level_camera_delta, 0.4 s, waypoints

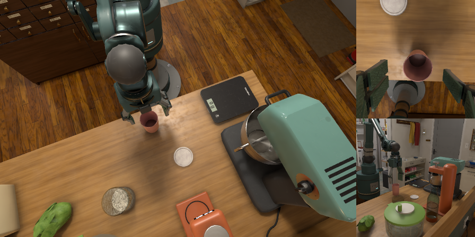R -102 663 245, 1 100 0, -92 1 -38, 112. Camera 806, 1 95 32, 100 -1 0

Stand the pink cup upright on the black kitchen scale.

R497505495499500501500
